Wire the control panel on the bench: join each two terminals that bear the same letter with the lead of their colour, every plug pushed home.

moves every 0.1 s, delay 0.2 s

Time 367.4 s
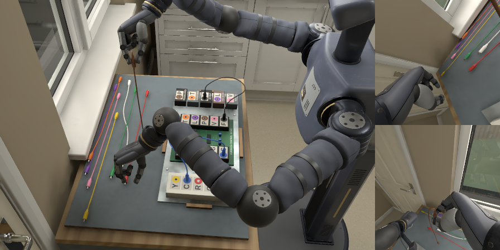C546 R464644448507577436400500490000t515538624i516559626m507545563r490543556l478542551e532656525 L460711396497593463600500492010t515470624i515435626m506456574r490460566l479461560e541677355

hold
hold
hold
hold
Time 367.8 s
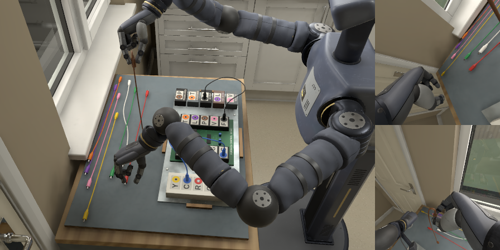C546 R464644448507577436400500490000t515538624i516559626m507545563r490543556l478542551e532656525 L460711396497593463600500492010t515470624i515435626m506456574r490460566l479461560e541677355

hold
hold
hold
hold
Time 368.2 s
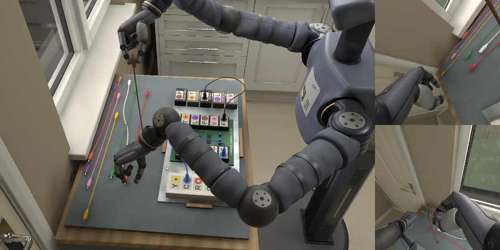C546 R464644448507577436400500490000t515538624i516559626m507545563r490543556l478542551e532656525 L460711396497593463600500492010t515470624i515435626m506456574r490460566l479461560e541677355

hold
hold
hold
hold
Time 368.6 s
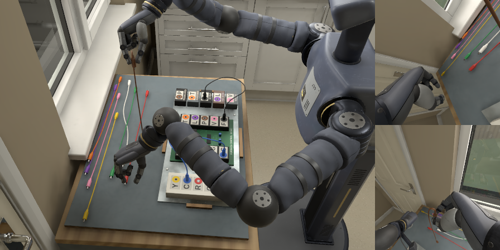C546 R464644448507577436400500490000t515538624i516559626m507545563r490543556l478542551e532656525 L460711396497593463600500492010t515470624i515435626m506456574r490460566l479461560e541677355

R501500503
R503500506
R504501510
R504502514
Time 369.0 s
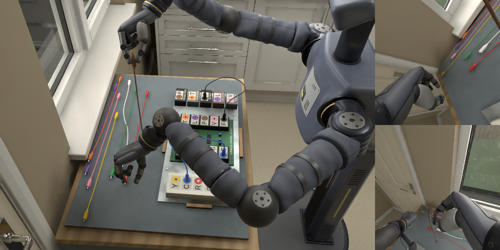C546 R464644449506577436400500490000t515538624i516559626m507545563r490543556l478542551e532656526 L460711396497593463600500492010t515470624i515435626m506456574r490460566l479461560e541677355

R504503519
R504504523500501500500
R503504525499501500500
R502505526499501499500
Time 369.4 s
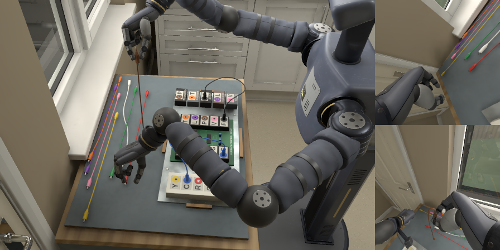C546 R465645456506577436400500490000t515538624i516559626m507545563r490543556l478542551e533659531 L460711396497593463600500492010t515470624i515435626m506456574r490460566l479461560e541677355

R502506527499501499500e505508522
R502506528499501500500e507508525
R502508530500501500500
R502509532500501500500
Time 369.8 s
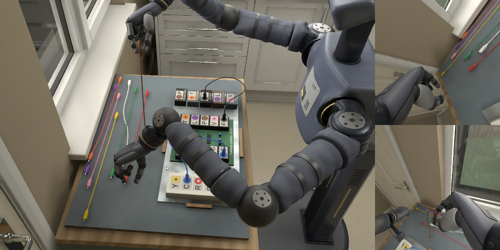C546 R466647467505576435400500493000t515538624i516559626m507545563r490543556l478542551e534663540 L460711396497593463600500492010t515470624i515435626m506456574r490460566l479461560e541677355

R503510535499502500500
R503510537
R503511538499501500500
R503512538499501500500
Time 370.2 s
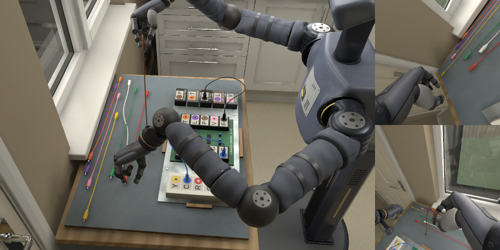C546 R467651482503575434400500495000t515538624i516559626m507545563r490543556l478542551e538668551 L460711396497593463600500492010t515470624i515435626m506456574r490460566l479461560e541677355

R503515536
R503516535500501499500
R503518535499502499500
R503520535
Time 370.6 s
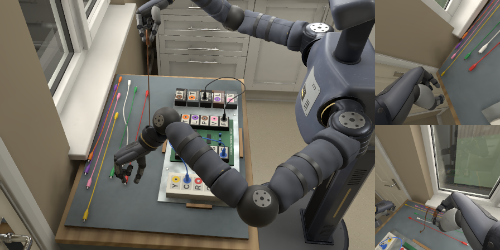C546 R468657498502574433400500497000t515538624i516559626m507545563r490543556l478542551e543674561 L460711396497593463600500492010t515470624i515435626m506456574r490460566l479461560e541677355

R503521534500501500500
R503521533500501500500 L500500501
R503523532499502500500e519512519 L501501505
R503525531 L501502510
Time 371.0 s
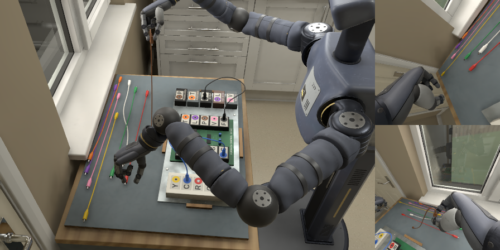C546 R469666513501574432400500499000t515538624i516559626m507545563r490543556l478542551e550681570 L460711396497593463600500492010t515470624i515435626m506456574r490460566l479461560e541677355

R503526530500501500500 L502503519
R502527528499501500500 L503504525
R502528527499502500500 L504505529e489499516
R502529527 L504505531
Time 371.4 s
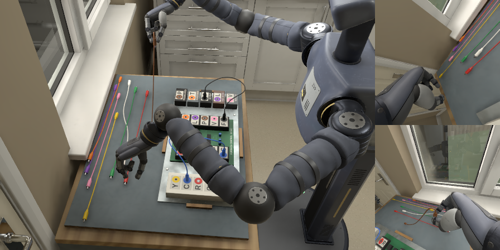C546 R471677526500573432400500501000t515538624i516559626m507545563r490543556l478542551e558687577 L461712402497593463600500492010t515470624i515435626m506456574r490460566l479461560e539678357

R503528525500501500500 L504504532
R503528523499502500500 L504505531
R502528521 L504505531
R502528519499501500500 L504505531
